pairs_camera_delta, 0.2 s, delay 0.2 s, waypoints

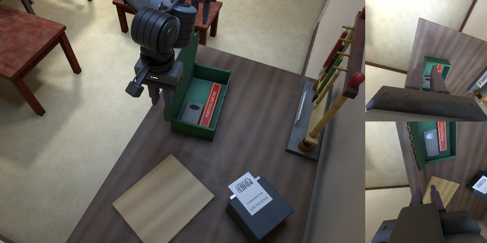R -50 -54 681, 0 55 84, 95 26 -17, 24. L 54 -322 857, -1 58 81, 95 26 -17, 24. Base. Camera 760, 0 -54 -84

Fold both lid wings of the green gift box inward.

R: position x=+1 y=+11 z=+17 rotation rx=+0.0 ry=-0.3 rz=-0.5 | L: position x=+0 y=+11 z=+17 | base forward=-1 left=+0 turn_left=+0.0
